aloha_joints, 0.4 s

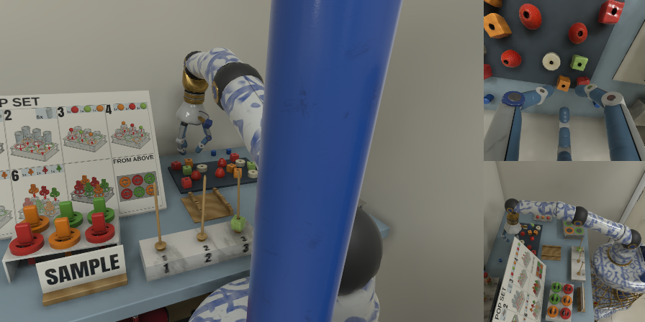R joints 1 62 -8 35 12 78 -77, 725 -20 74, 11 8 -99, 33 94 11, 39, tips 0 -27 146, 23 14 147, -24 14 147. Torso joints 475. Base. Camera -178 248 438, 82 -41 -40, -43 -90 5
[0.021, 1.078, -0.137, 0.606, 0.212, 1.363, -1.344, 0.27, 0.000, -0.027, 0.146, 0.023, 0.014, 0.147, -0.024, 0.014, 0.147, 0.475, 0.000, 0.000, 0.000]

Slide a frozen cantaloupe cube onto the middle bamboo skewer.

[0.016, 1.069, -0.137, 0.670, 0.207, 1.304, -1.360, 0.27, 0.000, -0.027, 0.147, 0.024, 0.014, 0.147, -0.024, 0.014, 0.147, 0.475, 0.000, 0.000, 0.000]
